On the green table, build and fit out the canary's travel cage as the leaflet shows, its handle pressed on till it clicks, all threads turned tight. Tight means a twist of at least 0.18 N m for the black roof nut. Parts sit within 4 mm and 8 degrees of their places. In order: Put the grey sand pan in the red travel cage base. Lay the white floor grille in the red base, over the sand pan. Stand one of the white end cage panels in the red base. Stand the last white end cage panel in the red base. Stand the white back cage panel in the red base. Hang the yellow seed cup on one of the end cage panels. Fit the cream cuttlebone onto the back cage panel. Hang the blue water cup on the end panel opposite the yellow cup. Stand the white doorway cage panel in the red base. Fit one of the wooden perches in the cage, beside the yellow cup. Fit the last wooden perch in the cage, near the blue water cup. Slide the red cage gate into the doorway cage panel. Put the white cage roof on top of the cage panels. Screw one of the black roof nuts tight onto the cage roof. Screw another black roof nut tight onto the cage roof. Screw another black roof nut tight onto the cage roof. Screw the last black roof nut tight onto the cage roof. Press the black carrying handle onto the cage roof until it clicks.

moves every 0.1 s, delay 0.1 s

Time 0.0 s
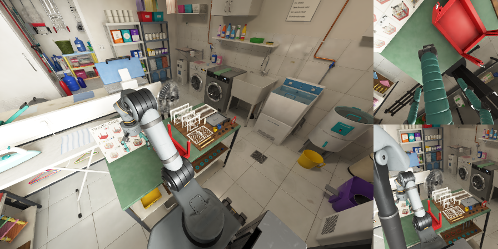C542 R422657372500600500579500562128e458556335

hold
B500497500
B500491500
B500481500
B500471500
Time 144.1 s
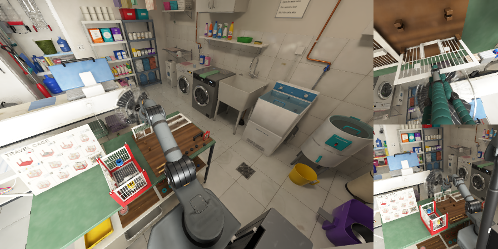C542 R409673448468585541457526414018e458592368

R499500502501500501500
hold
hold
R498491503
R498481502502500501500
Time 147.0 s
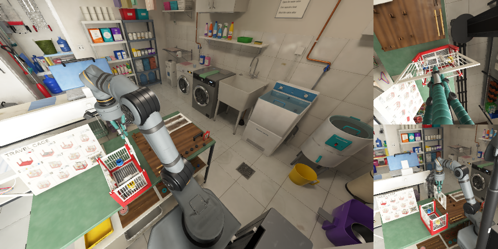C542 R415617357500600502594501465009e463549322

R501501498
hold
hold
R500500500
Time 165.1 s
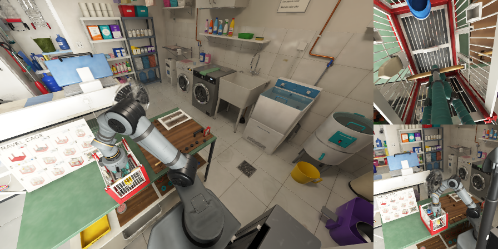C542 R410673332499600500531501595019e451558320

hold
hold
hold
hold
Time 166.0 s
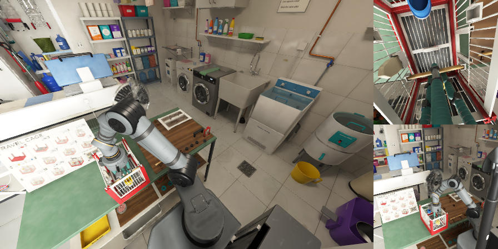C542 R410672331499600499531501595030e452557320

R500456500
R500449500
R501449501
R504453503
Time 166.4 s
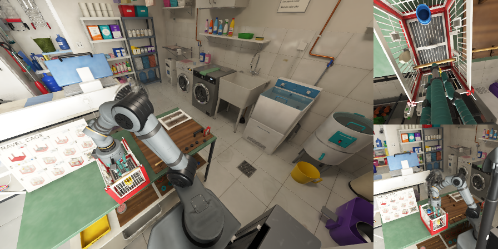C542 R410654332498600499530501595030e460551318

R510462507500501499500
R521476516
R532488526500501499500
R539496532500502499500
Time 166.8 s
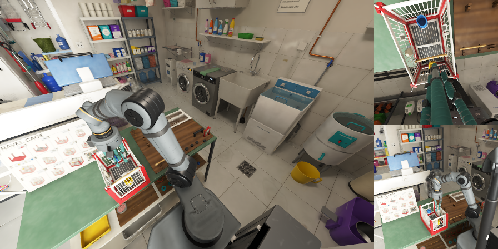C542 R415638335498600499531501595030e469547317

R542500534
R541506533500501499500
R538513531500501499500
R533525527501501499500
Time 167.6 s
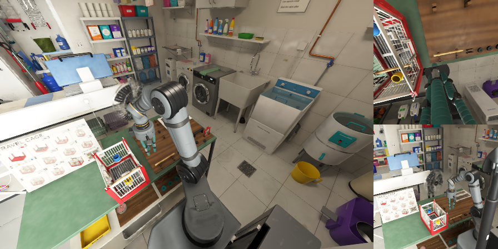C542 R445652359500600500534501594030e483547328

R523544518501501500500
R522542517501501500500
R519538515
R514529512501501500500
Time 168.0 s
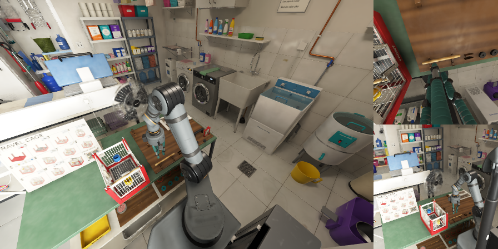C542 R454671367500600499536501593030e481553339

R509518508
R505510504
R503505502
hold
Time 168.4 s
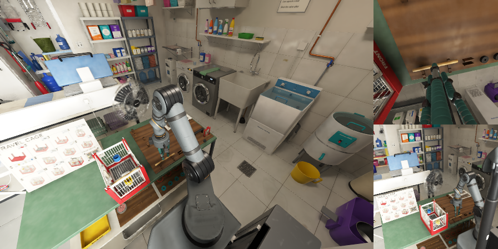C542 R459681371500600500536500593030e480558346

hold
hold
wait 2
R499508500500501500500
R499516499
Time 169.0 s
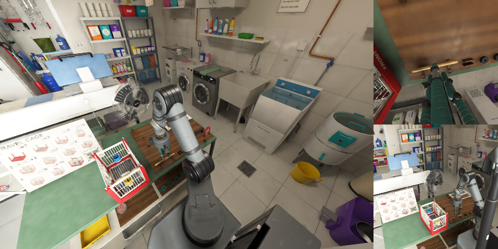C542 R459681371500600500536500593030e480558346

R499520499500501500500
R499519500500501500500
R500513500
R500507500
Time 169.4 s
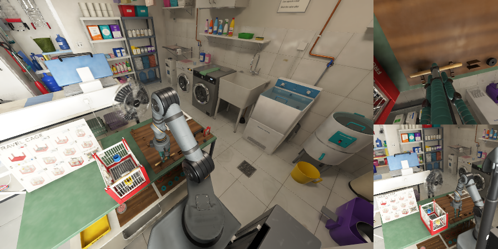C542 R459689371500600500538500592030e476562350

R500503500
hold
hold
R500500500500500500470
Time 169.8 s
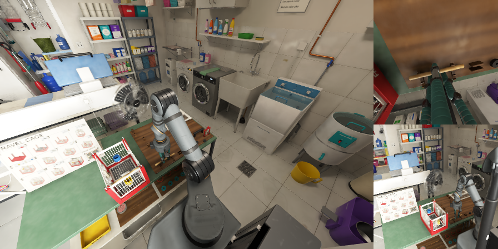C542 R459691371500600500538500592030e475564351

hold
hold
hold
hold
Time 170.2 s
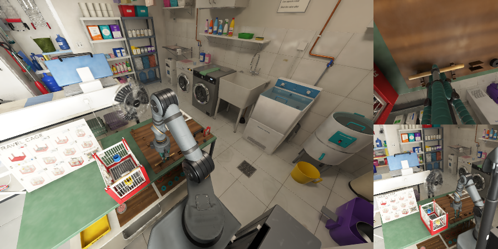C542 R459691371500600500538500592020e475564351

hold
hold
hold
hold
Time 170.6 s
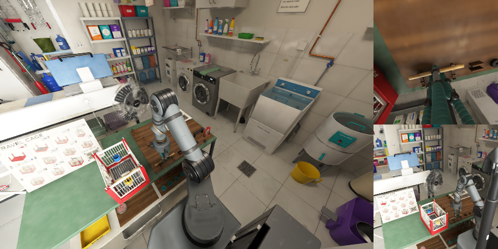C542 R459691371500600500538500592019e475564351

hold
R500492500
R499482500
R496469499
R492458497
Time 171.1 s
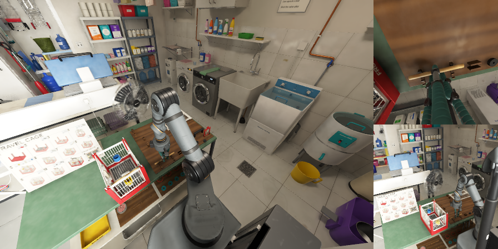C542 R459687371500600500538500592019e477561349

R487452496
R484451495
R482451495
R482451495499499500500e509490481
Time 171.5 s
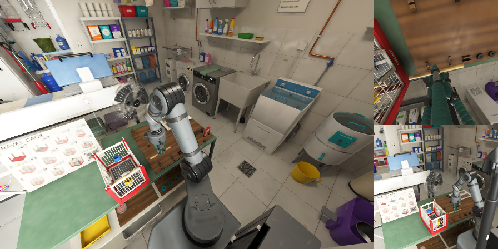C542 R454667369500600501538500592019e482552338

R482451495e507492484
R481452495e502494486
R475457494500499499500e494497490
R468465491e485500494
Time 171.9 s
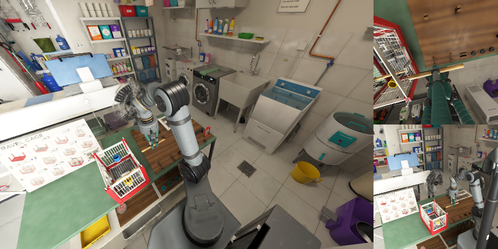C542 R445646367499600500537500593019e485548330

R459478488500499499500e474503497
R452490487500499500500e466507499
R449497487500498500500
R448500486
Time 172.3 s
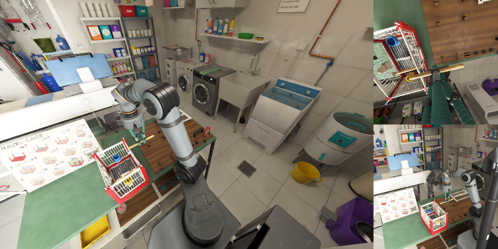C542 R429635363500600500536500593019e475549328

R448501486500499501500
R449501486500498501500
R452501487
R457503488
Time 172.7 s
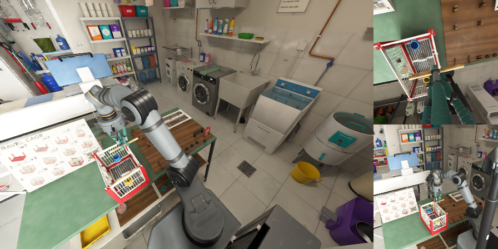C542 R407635357501600499533500594019e457555328

R469504491501499501500
R480504495
R489503498
R495502499
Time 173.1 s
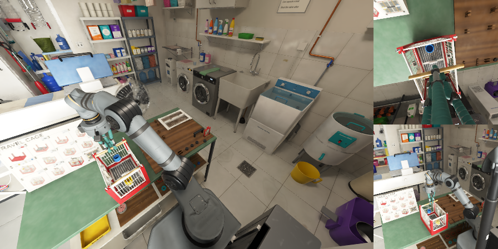C542 R393637352501600500532500595019e445561327

R498501499
hold
hold
hold
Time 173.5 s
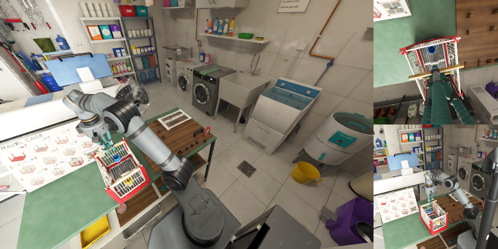C542 R391637352500600500532500595019e444561326

hold
R500508499499499500500
R500518499
R500531499
R500538500500500501500
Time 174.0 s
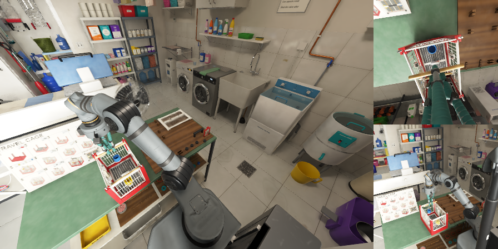C542 R391641352500600499531501595019e444562327

R500534500
R500523500
R500513500
R500507500
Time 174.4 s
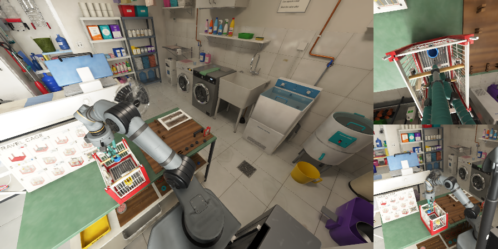C542 R391655351500600499531501595019e443565328

hold
hold
hold
hold
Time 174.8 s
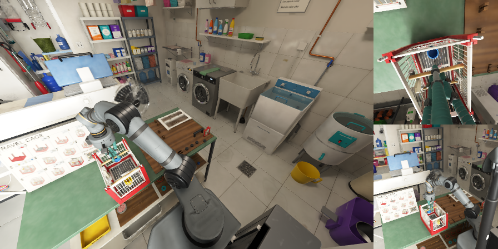C542 R391657352499600499531501595019e443565329

hold
R500504501
R500507501
R500510500
R500510500
R500508500
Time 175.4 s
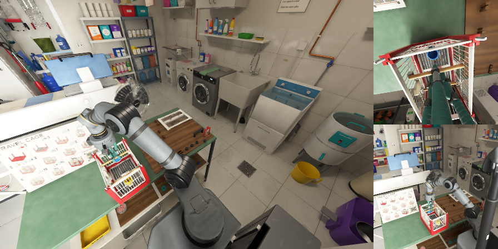C542 R391659352499600499531501595019e442566329

R500504500
R500502500
hold
hold
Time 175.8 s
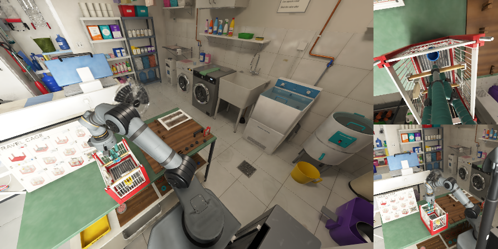C542 R391662352499600500531501595019e442567329

hold
hold
R500500500500500500511
hold
hold
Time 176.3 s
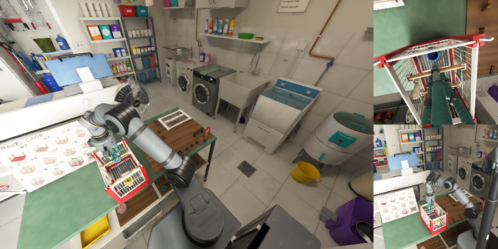C542 R391662352500600500531500595019e441567329

hold
R500500500
hold
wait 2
R500492500
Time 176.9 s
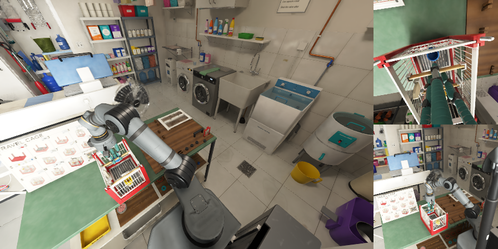C542 R391662352500600500531500595030e442567329

R500482500
R500467500
R501457500
R505456503500501500500
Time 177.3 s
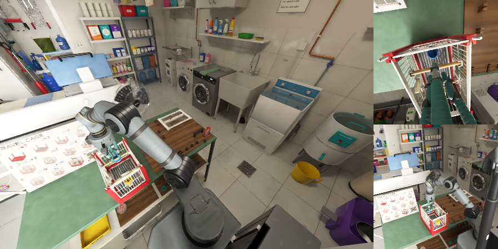C542 R391654352499600500531500595030e443564328

R511463506
R524477513500503499500
R536489520500504499500
R544496525499505500500
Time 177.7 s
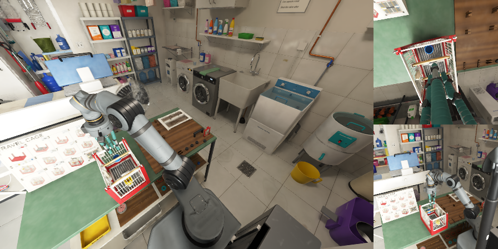C542 R397638355499600500533500594030e449559328

R547499526499506500500
R548501526500506499500
R547502525500505499500
R547504525500505499500
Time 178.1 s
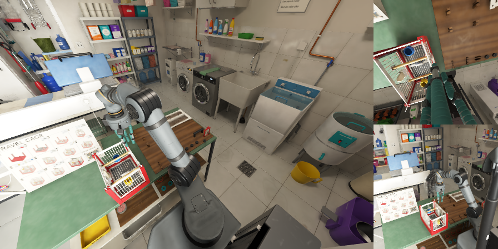C542 R416637365499600500541501591030e464554332

R547507526500506499500
R547509526500506499500
R546509525500505500500
R546509525500505500500
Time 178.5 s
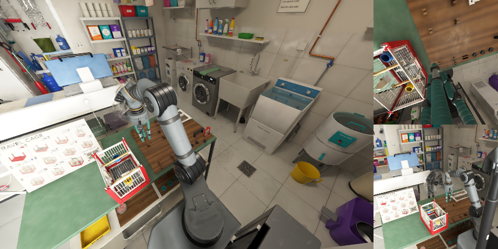C542 R437640377499600500548501588030e476551336

R547510525500506499500e527502514
R547510526500506499500e526503515
R547510526500505500500
R546509525500505500500
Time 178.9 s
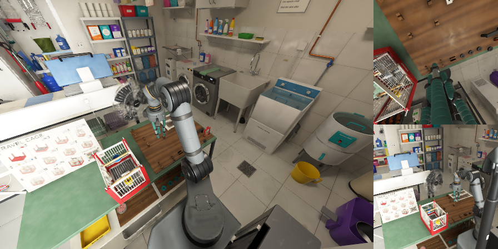C542 R457645388500600500555501583030e488552342

R546510525500506499500
R546510526500506499500
R547510526500505500500
R546509525501505500500
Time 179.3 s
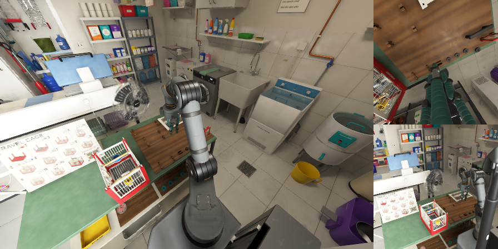C542 R477649399500600499562501578030e498554349

R546509525501506500500
R546509526501506499500
R547510526501505499500
R546510526501505500500
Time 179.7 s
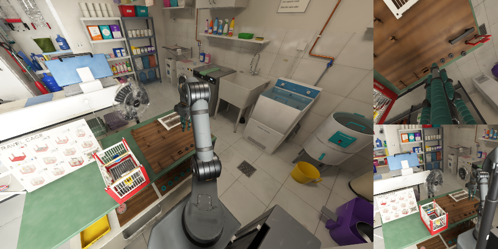C542 R497653410500600499568501573030e508558356

R546510525501506500500
R546510525501506500500
R546509526501505499500
R544509525501505499500
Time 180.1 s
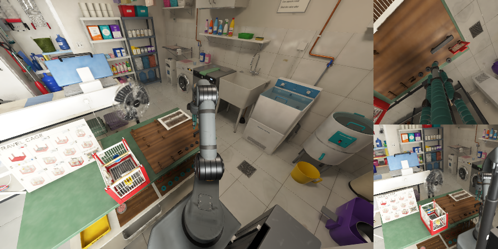C542 R518657421499600499574501567030e518565365

R539509522501505500500
R530506516501503500500
R520504511501502500500
R510502507
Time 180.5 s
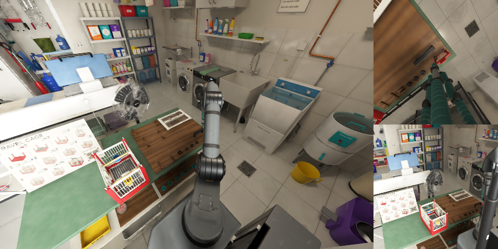C542 R534661430499600499578501562030e527576372

R505501504500501499500
R502500502
hold
hold
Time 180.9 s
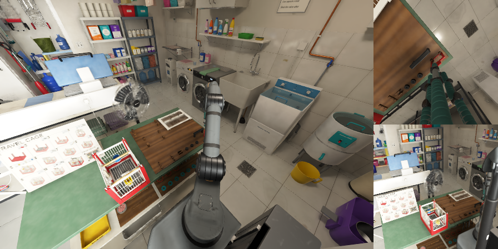C542 R538662432500600499579501561030e529579374

hold
R500508501
R501517501
R501522501
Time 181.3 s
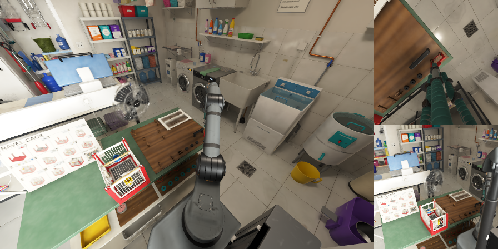C542 R538664432500600500579500561030e529580375

R501520501501500500500
R501514500
R500507500
hold
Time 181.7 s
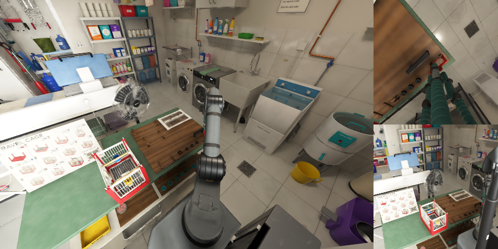C542 R538671432500600500579500561030e529582376

hold
R500500500
hold
R500500500500500500470
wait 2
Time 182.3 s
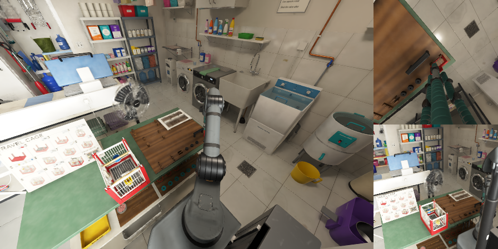C542 R538672432500600500579500561027e529582376

hold
hold
hold
hold
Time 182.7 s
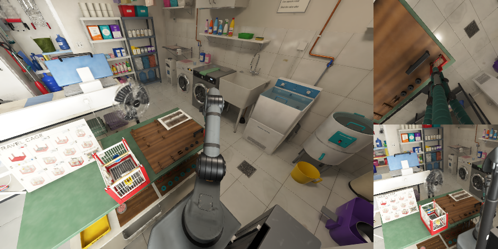C542 R538672432500600500579500561005e529582376

hold
hold
hold
hold
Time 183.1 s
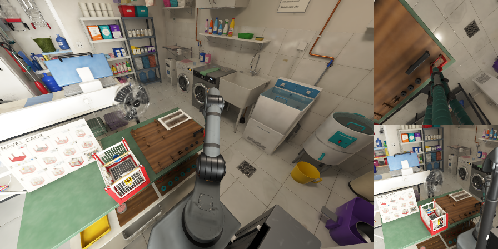C542 R538672432500600500579500561004e529582376

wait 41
R500492500
R498483499500499500500
R493473496500497500500
R486469491500495500500
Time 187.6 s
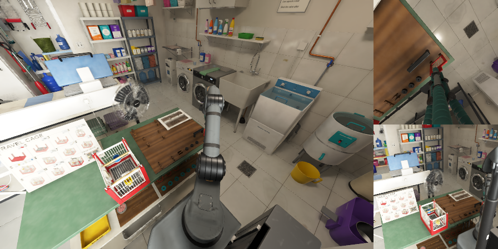C542 R538667432500600500578500562004e529580375

R474472483500490500500
R464478476499486500500
R458482473499484500500
R457483472499483500500
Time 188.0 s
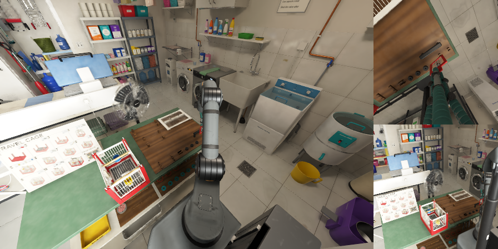C542 R525655424500600501567499574004e523568367

R457483472499483500500e481479477
R457483471498483500500e482483478
R457484471498483500500
R456484472499482500500
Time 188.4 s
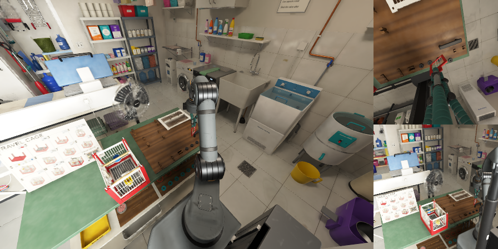C542 R507648412500600501546499589004e514558356

R456484473499482500500
R456484472499483501500
R457484472499483500500
R457483472499483500500
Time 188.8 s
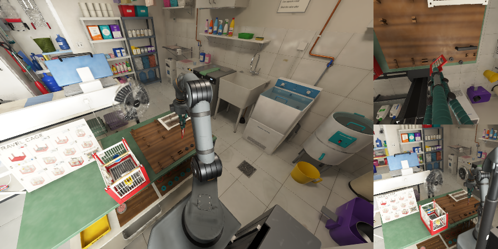C542 R488641400500600501521499598004e506552346

R457483473499483500500
R457484473499483500500
R457484473499483500500
R457484472499483500500
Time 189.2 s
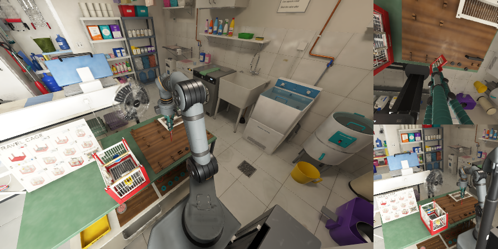C542 R469633388500600501495499600004e498549338

R457484472499484500500
R457484472500483500500
R457484473500483501500
R457483473499483501500
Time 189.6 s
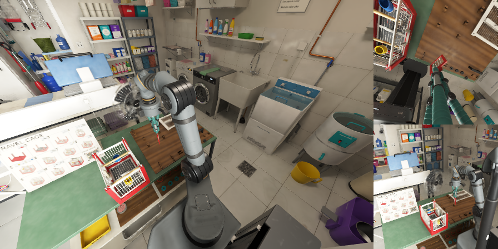C542 R450626376500600501470499595004e490548332

R457483473499483500500
R457485473500483500500
R459487474500484500500
R463488476500486500500
